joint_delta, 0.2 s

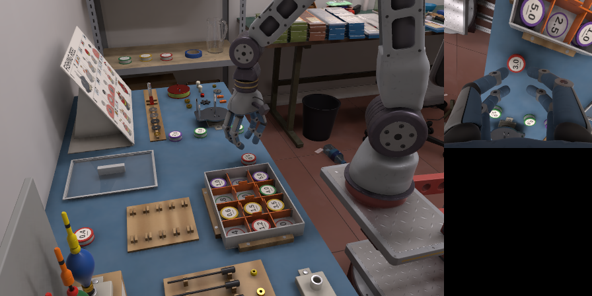R joints 29 7 132 1 41 -49, 640 -172 67, 0 1 -100, 95 33 1, 30, tips 19 -23 146, 18 23 147, -18 23 147, -18 -23 147. Torso joints 262. Camera 903 634 583, -20 -82 -54, -97 24 0

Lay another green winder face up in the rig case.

R578526465492509388501t500500500i500501500m500501500r500499500
